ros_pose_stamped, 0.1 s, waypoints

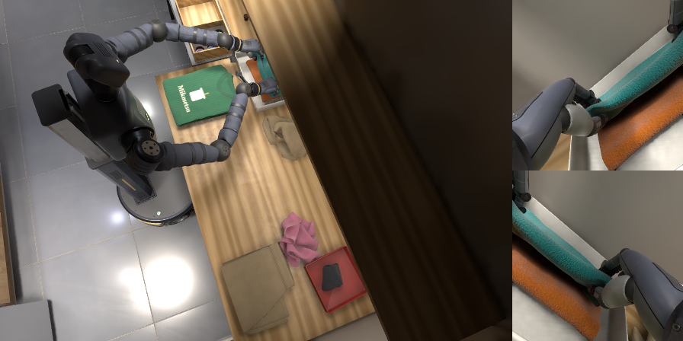R 737 -9 813, 42 2 -91, 91 3 42, 1, tips 19 42 123, 21 59 126, 5 57 125, -12 48 119, -27 52 109. L 766 185 815, 40 -14 -91, -86 28 -42, 1, tips 19 -41 124, 22 -60 127, 4 -56 125, -13 -51 122, -27 -52 109. Base. Camera 172 -705 2136, 21 25 -95, 88 -47 7
right_pose: {position: {x: 0.7368, y: -0.0087, z: 0.8135}, orientation: {x: 0.678, y: 0.703, z: 0.155, w: 0.149}}
right_gripper: {position: 0.0015}
right_thumb: {thumb_x: 0.0194, thumb_y: 0.0418, thumb_z: 0.1227}
right_index: {index_x: 0.0211, index_y: 0.0594, index_z: 0.1259}
right_middle: {middle_x: 0.0046, middle_y: 0.0571, middle_z: 0.1252}
right_ring: {ring_x: -0.0118, ring_y: 0.0482, ring_z: 0.1190}
right_little: {little_x: -0.0270, little_y: 0.0524, little_z: 0.1090}
left_pose: {position: {x: 0.7658, y: 0.1850, z: 0.8152}, orientation: {x: -0.575, y: 0.789, z: -0.177, w: 0.124}}
left_gripper: {position: 0.0012}
left_thumb: {thumb_x: 0.0193, thumb_y: -0.0415, thumb_z: 0.1238}
left_index: {index_x: 0.0222, index_y: -0.0597, index_z: 0.1265}
left_middle: {middle_x: 0.0038, middle_y: -0.0558, middle_z: 0.1250}
left_ring: {ring_x: -0.0128, ring_y: -0.0508, ring_z: 0.1216}
left_little: {little_x: -0.0272, little_y: -0.0523, little_z: 0.1092}
base: {forward: 0.0000, left: 0.0000, turn_left: 0.000}

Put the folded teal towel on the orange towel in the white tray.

right_pose: {position: {x: 0.7166, y: -0.0075, z: 0.8134}, orientation: {x: 0.680, y: 0.704, z: 0.151, w: 0.142}}
right_gripper: {position: 0.0000}
right_thumb: {thumb_x: 0.0215, thumb_y: 0.0775, thumb_z: 0.1013}
right_index: {index_x: 0.0194, index_y: 0.0331, index_z: 0.1138}
right_middle: {middle_x: 0.0051, middle_y: 0.0458, middle_z: 0.1196}
right_ring: {ring_x: -0.0118, ring_y: 0.0479, ring_z: 0.1189}
right_little: {little_x: -0.0272, little_y: 0.0532, little_z: 0.1090}
left_pose: {position: {x: 0.7450, y: 0.1871, z: 0.8150}, orientation: {x: -0.576, y: 0.790, z: -0.175, w: 0.119}}
left_gripper: {position: 0.0000}
left_thumb: {thumb_x: 0.0169, thumb_y: -0.0589, thumb_z: 0.1165}
left_index: {index_x: 0.0205, index_y: -0.0450, index_z: 0.1214}
left_middle: {middle_x: 0.0043, middle_y: -0.0502, middle_z: 0.1227}
left_ring: {ring_x: -0.0128, ring_y: -0.0507, ring_z: 0.1216}
left_little: {little_x: -0.0271, little_y: -0.0523, little_z: 0.1092}
